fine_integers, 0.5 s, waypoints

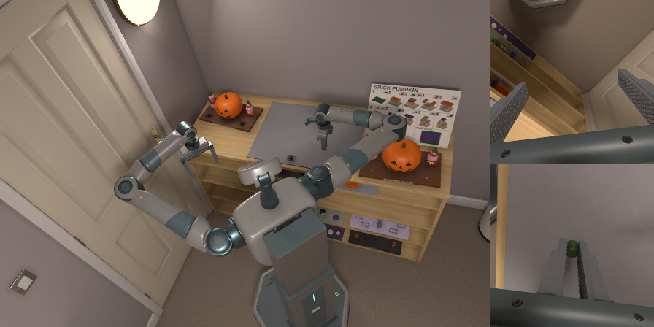R 412 -507 70, 0 0 -100, 68 -74 0, 15. L 507 128 293, 0 0 -100, 0 100 0, 128. Base. Camera -650 233 1581, 62 -17 -76, -47 -86 -20
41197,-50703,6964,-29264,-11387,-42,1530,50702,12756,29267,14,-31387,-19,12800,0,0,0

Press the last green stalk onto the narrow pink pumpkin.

28573,-63237,16605,-29267,-11382,-15,7,50653,12733,29300,14,-31403,-8,12800,-17,-14,3
